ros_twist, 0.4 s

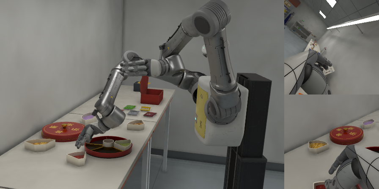R 695 26 74, 58 30 -75, 35 -93 -10, 6, tips 16 34 135, 17 66 135, 7 47 80, -11 43 71. L 490 226 478, 99 -2 -13, -4 -99 -14, 104, tips 9 10 133, 25 -112 135, 6 -113 135, -11 -113 131. Base. Camera 487 1536 670, -5 -97 -22, -100 4 4

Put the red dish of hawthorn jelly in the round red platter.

right_twist: {linear: {x: 0.013, y: 0.004, z: -0.033}, angular: {x: 0.00, y: 0.00, z: 0.00}}
right_gripper: {position: 0.007}
right_thumb: {thumb_x: 0.000, thumb_y: 0.000, thumb_z: 0.000}
right_index: {index_x: 0.000, index_y: 0.000, index_z: 0.000}
right_middle: {middle_x: 0.000, middle_y: 0.000, middle_z: 0.000}
right_ring: {ring_x: 0.000, ring_y: 0.000, ring_z: 0.000}
left_twist: {linear: {x: 0.000, y: 0.000, z: 0.000}, angular: {x: 0.00, y: 0.00, z: 0.00}}
left_gripper: {position: 0.104}
left_thumb: {thumb_x: 0.000, thumb_y: 0.000, thumb_z: 0.000}
left_index: {index_x: 0.000, index_y: 0.000, index_z: 0.000}
left_middle: {middle_x: 0.000, middle_y: 0.000, middle_z: 0.000}
left_ring: {ring_x: 0.000, ring_y: 0.000, ring_z: 0.000}
cmd_vel: {linear: {x: 0.000, y: 0.000}, angular: {z: 0.000}}
